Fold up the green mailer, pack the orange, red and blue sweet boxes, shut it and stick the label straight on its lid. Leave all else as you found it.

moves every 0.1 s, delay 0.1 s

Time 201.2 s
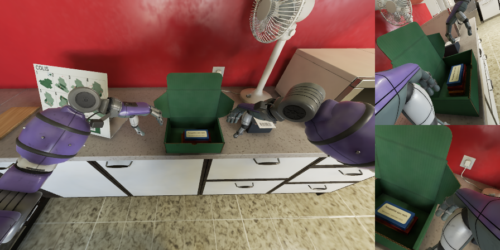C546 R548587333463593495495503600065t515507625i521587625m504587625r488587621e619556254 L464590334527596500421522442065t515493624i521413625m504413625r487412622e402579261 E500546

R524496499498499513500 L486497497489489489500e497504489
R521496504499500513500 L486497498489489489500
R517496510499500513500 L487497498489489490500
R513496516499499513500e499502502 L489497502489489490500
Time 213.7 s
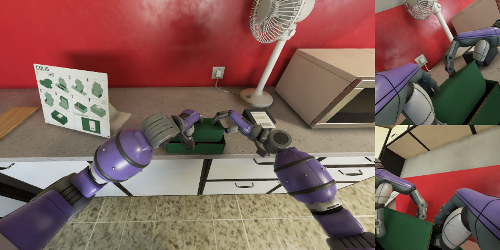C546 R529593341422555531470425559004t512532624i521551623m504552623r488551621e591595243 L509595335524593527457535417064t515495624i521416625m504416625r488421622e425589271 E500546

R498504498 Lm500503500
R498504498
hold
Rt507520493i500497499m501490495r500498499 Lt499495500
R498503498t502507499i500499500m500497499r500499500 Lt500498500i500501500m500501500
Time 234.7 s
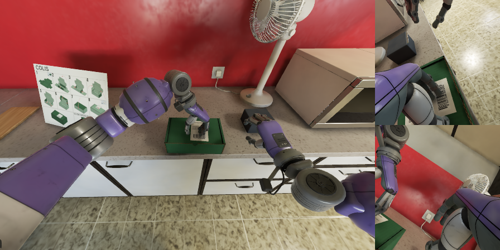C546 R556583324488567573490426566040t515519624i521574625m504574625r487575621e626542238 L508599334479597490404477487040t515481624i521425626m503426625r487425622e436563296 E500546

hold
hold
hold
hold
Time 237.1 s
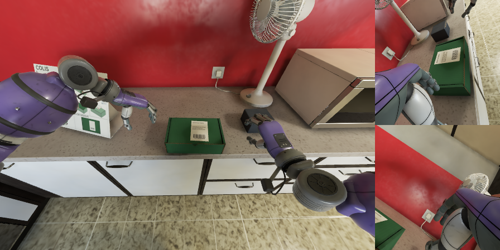C546 R556583324488567574490425566040t515519624i521574625m504574625r487575621e626542238 L457581331495600497416494447070t515496624i521411626m504411625r487411622e393556270 E500546

L495500501500499500500
hold
hold
hold
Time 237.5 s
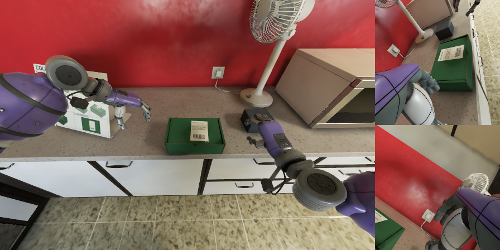C546 R556583324489567574490426566040t515519624i521574625m504574625r487575621e626543238 L454580331496600497417495444070t515496624i521411626m504411625r487411622e391555267 E500546

hold
hold
hold
hold
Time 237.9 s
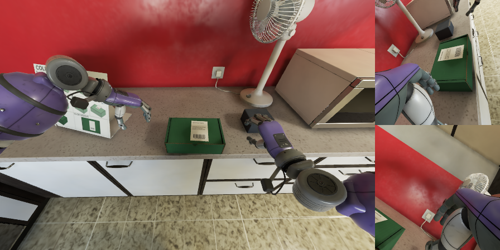C546 R556583324489567574490426566040t515519624i521574625m504574625r487575621e626543239 L454580331496600497417495444070t515496624i521411626m504411625r487411622e391555267 E500546

hold
hold
hold
hold
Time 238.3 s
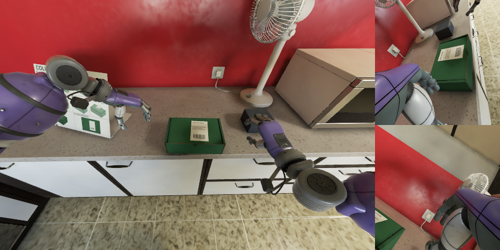C546 R556583324489567574490426566040t515519624i521574625m504574625r487575621e626543239 L454580331496600497417495444070t515496624i521411626m504411625r487411622e391555267 E500546

done
